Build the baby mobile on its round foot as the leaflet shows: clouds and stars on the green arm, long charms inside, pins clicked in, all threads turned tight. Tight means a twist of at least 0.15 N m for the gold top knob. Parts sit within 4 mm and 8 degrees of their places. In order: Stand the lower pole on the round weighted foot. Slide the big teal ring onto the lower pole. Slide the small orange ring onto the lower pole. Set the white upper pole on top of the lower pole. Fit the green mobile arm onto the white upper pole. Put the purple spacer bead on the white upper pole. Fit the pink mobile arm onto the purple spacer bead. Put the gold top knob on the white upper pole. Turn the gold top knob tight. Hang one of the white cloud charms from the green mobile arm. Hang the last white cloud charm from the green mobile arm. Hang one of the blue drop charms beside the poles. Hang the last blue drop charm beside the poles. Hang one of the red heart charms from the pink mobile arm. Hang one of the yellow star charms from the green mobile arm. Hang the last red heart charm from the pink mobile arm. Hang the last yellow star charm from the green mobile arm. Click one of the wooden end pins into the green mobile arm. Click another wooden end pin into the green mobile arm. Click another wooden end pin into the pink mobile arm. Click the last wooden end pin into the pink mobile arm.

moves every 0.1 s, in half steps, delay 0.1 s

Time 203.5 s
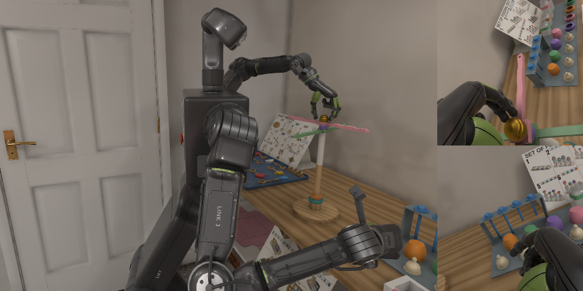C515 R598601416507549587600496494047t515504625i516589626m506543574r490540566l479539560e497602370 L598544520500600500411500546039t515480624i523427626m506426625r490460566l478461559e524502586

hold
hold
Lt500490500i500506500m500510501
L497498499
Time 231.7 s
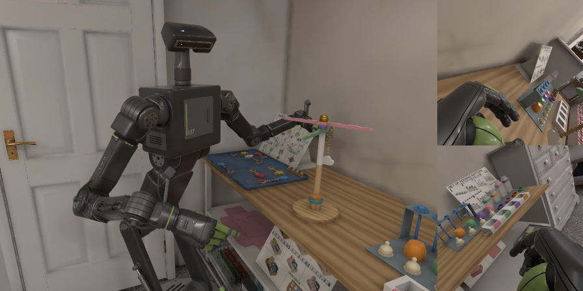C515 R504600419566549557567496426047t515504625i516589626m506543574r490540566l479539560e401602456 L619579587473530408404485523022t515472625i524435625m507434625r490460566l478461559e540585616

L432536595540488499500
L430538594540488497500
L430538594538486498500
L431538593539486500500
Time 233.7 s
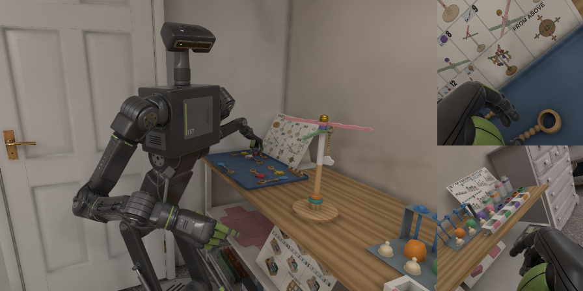C515 R504600419566549557567496426047t515504625i516589626m506543574r490540566l479539560e401602456 L558629680500600500407500463022t515472625i524435625m507434625r490460566l478461559e483591620

hold
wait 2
L503498497
hold
L503498497
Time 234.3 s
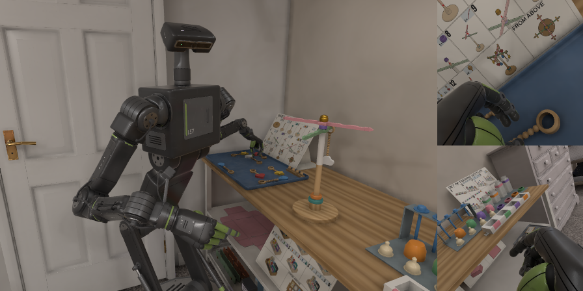C515 R504600419566549557567496426047t515504625i516589626m506543574r490540566l479539560e401602456 L558630680500600501407501463022t515472625i524435625m507434625r490460566l478461559e482591620

hold
hold
L502516499
L502534499
L500538500
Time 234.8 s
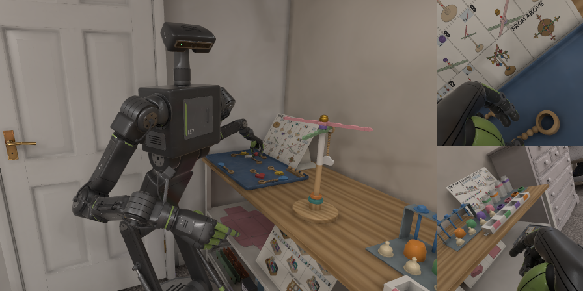C515 R504600419566549557567496426047t515504625i516589626m506543574r490540566l479539560e401602456 L558631680500600501407501463022t515472625i524435625m507434625r490460566l478461559e483592620

L500532500
L501518497500502500500
hold
L499500498
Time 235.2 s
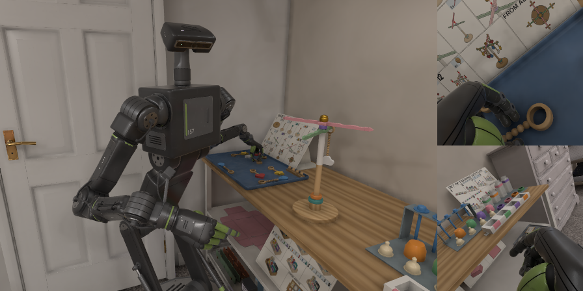C515 R504600419566549557567496426047t515504625i516589626m506543574r490540566l479539560e401602456 L559638680500600501407500464022t515472625i524435625m507434625r490460566l478461559e484593618

hold
Lt500494500i500505500m500505500
hold
Lt500494500i500506500m500506500
Lt500494500i500506500m500506500
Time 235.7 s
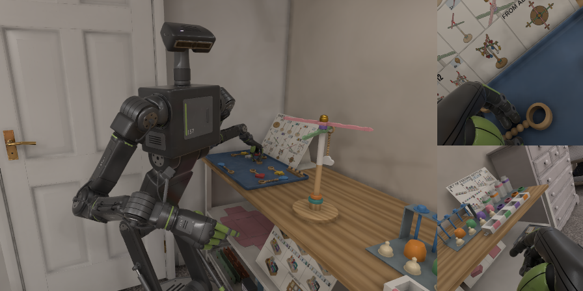C515 R504600419566549557567496426047t515504625i516589626m506543574r490540566l479539560e401602456 L558638680500600501407500464015t515468625i524438626m507438626r490460566l478461559e484593618

Lt500494500i500506500m500506500
Lt500493499i500506499m500506499
Lt500495498i500502499m500502499
Lt501491497i499503499m499503498r500500499
